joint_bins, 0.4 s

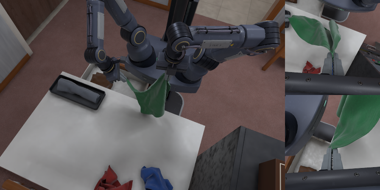R joints 30 10 32 120 3 63 -112, 306 -151 1074, -22 45 -86, 90 43 0, 2. L joints 8 19 64 92 -27 97 -107, 329 60 1253, 0 0 -100, -24 97 0, 2. Torso joints 589. Base. Camera 800 98 1940, -45 -13 -88, -36 93 5

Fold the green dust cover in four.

128 127 128 128 128 128 128 0 127 128 128 127 128 129 129 1 128 128 128 128
